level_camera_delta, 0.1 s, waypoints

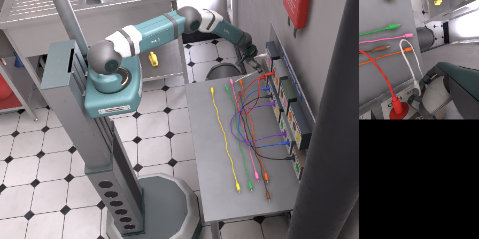R 240 1249 1304, 61 73 -32, -20 53 82, 0, tips 25 37 106, 18 58 109, 7 45 63. Camera 1359, -10 76 64, 99 13 0

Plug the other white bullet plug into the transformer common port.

R507498499501501500501t499524481i507474479m500500502
